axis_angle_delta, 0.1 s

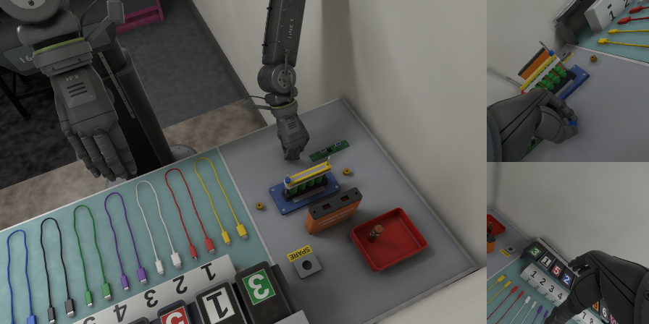R 468 75 379, 0 0 -100, 100 0 0, 81, tips 13 -10 103, 18 89 104, 3 90 105, -11 90 102, -24 88 86. L 387 399 13, 0 0 -100, -100 0 0, 3, tips 13 -30 104, 21 -45 106, 6 -46 105, -8 -33 52, -17 -34 47. Base. Camera 805 147 774, -50 16 -85, 39 92 -6

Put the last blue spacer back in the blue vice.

right position: 0.0 0.0 0.0; rotation: 0.78 -0.60 -0.20 0.1
left position: 0.2 0.1 2.6; gripper: 0.0; thumb: 0.2 -1.0 -0.4; index: -0.2 0.6 -0.2; middle: 0.0 0.5 -0.2; ring: 0.0 0.0 -0.2; little: 0.0 0.1 -0.1
base: 0.0 0.0 0.0
